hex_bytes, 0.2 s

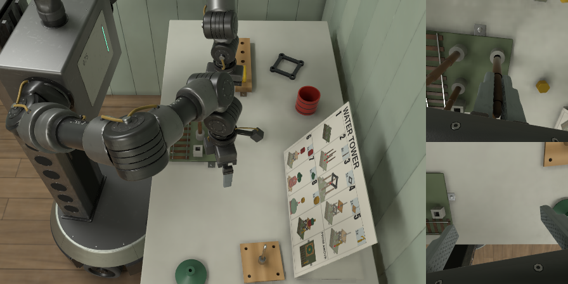R 19 996 629, 0 100 0, 21 0 -98, 110. L 32 1095 956, 1 100 0, 99 -1 -15, 10. Base. Camera 1989, 0 82 57, 100 0 0

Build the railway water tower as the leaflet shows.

8008008008008008000007FE80D85E800800800FFF800800800
